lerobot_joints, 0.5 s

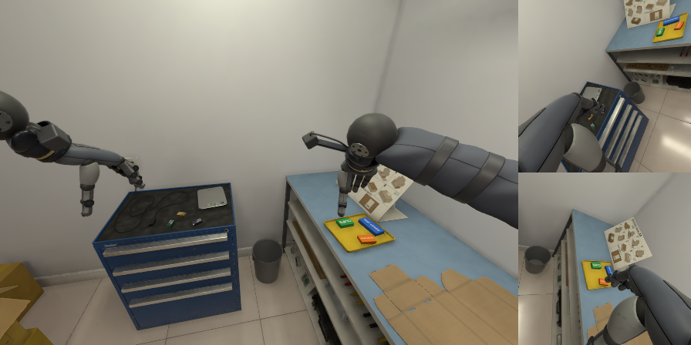R joints 103 13 -82 81 -114 89 -113, 610 16 1219, 0 0 -100, 100 0 0, 96, tips 15 -12 123, 21 106 124, 4 106 125, -13 107 122, -28 104 102. L joints -46 77 93 116 93 -99 14, 345 483 1261, 0 0 -100, -100 0 0, 96, tips 15 12 123, 21 -106 124, 4 -106 125, -13 -107 122, -28 -104 102. Torso joints 770. Base. Head 24 27. Camera 133 38 1511, 81 36 -46, 41 -91 0
{"right_j1.pos": 102.7, "right_j2.pos": 12.7, "right_j3.pos": -82.1, "right_j4.pos": 81.5, "right_j5.pos": -113.7, "right_j6.pos": 88.7, "right_j7.pos": -112.6, "right_grip.pos": 100, "right_thumb_x.pos": 14.9, "right_thumb_y.pos": -12.0, "right_thumb_z.pos": 123.1, "right_index_x.pos": 21.1, "right_index_y.pos": 105.6, "right_index_z.pos": 124.2, "right_middle_x.pos": 3.9, "right_middle_y.pos": 106.3, "right_middle_z.pos": 125.3, "right_ring_x.pos": -12.5, "right_ring_y.pos": 106.7, "right_ring_z.pos": 121.6, "right_little_x.pos": -28.2, "right_little_y.pos": 104.3, "right_little_z.pos": 102.2, "left_j1.pos": -46.2, "left_j2.pos": 77.2, "left_j3.pos": 93.0, "left_j4.pos": 116.4, "left_j5.pos": 93.0, "left_j6.pos": -99.2, "left_j7.pos": 13.7, "left_grip.pos": 100, "left_thumb_x.pos": 15.0, "left_thumb_y.pos": 12.0, "left_thumb_z.pos": 123.1, "left_index_x.pos": 21.1, "left_index_y.pos": -105.7, "left_index_z.pos": 124.2, "left_middle_x.pos": 4.0, "left_middle_y.pos": -106.2, "left_middle_z.pos": 125.3, "left_ring_x.pos": -12.6, "left_ring_y.pos": -106.9, "left_ring_z.pos": 121.5, "left_little_x.pos": -28.2, "left_little_y.pos": -104.4, "left_little_z.pos": 102.2, "t1.pos": 770.1, "forward.pos": 0.0, "left.pos": 0.0, "turn_left.pos": 0.0, "pan.pos": 24.1, "tilt.pos": 27.1}

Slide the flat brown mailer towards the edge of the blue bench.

{"right_j1.pos": 102.3, "right_j2.pos": 12.2, "right_j3.pos": -82.3, "right_j4.pos": 79.8, "right_j5.pos": -113.8, "right_j6.pos": 88.0, "right_j7.pos": -113.6, "right_grip.pos": 100, "right_thumb_x.pos": 14.9, "right_thumb_y.pos": -12.0, "right_thumb_z.pos": 123.1, "right_index_x.pos": 21.1, "right_index_y.pos": 105.6, "right_index_z.pos": 124.2, "right_middle_x.pos": 3.9, "right_middle_y.pos": 106.3, "right_middle_z.pos": 125.3, "right_ring_x.pos": -12.6, "right_ring_y.pos": 106.7, "right_ring_z.pos": 121.6, "right_little_x.pos": -28.2, "right_little_y.pos": 104.3, "right_little_z.pos": 102.2, "left_j1.pos": -46.7, "left_j2.pos": 77.9, "left_j3.pos": 92.1, "left_j4.pos": 115.8, "left_j5.pos": 92.6, "left_j6.pos": -98.3, "left_j7.pos": 13.8, "left_grip.pos": 100, "left_thumb_x.pos": 15.0, "left_thumb_y.pos": 12.0, "left_thumb_z.pos": 123.1, "left_index_x.pos": 21.1, "left_index_y.pos": -105.7, "left_index_z.pos": 124.2, "left_middle_x.pos": 4.0, "left_middle_y.pos": -106.2, "left_middle_z.pos": 125.3, "left_ring_x.pos": -12.6, "left_ring_y.pos": -106.9, "left_ring_z.pos": 121.5, "left_little_x.pos": -28.2, "left_little_y.pos": -104.4, "left_little_z.pos": 102.2, "t1.pos": 770.1, "forward.pos": 41.3, "left.pos": 0.4, "turn_left.pos": 0.9, "pan.pos": 24.1, "tilt.pos": 27.1}
